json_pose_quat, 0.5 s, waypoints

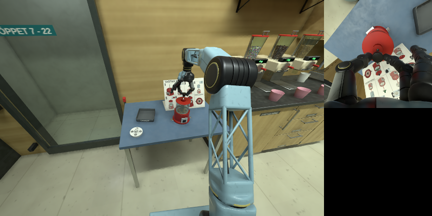R 826 -59 268, 0 0 -100, 61 79 0, 27, tips 0 -27 175, 30 95 176, 0 23 178, -30 95 176. Base. Head -6 35. Camera 28 195 703, 81 -8 -58, -10 -100 0
{"arm": {"position": [0.826, -0.059, 0.268], "rotation": [0.002, -0.320, -0.947, 0.000], "gripper": 0.027, "thumb": [0.000, -0.027, 0.175], "index": [0.030, 0.095, 0.176], "middle": [0.000, 0.023, 0.178], "ring": [-0.030, 0.095, 0.176]}, "base": [0.000, 0.000, 0.000], "head": [-0.096, 0.619]}

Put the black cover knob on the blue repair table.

{"arm": {"position": [0.810, 0.021, 0.296], "rotation": [0.000, -0.439, -0.898, -0.001], "gripper": 0.012, "thumb": [0.000, -0.012, 0.170], "middle": [0.000, 0.001, 0.169]}}
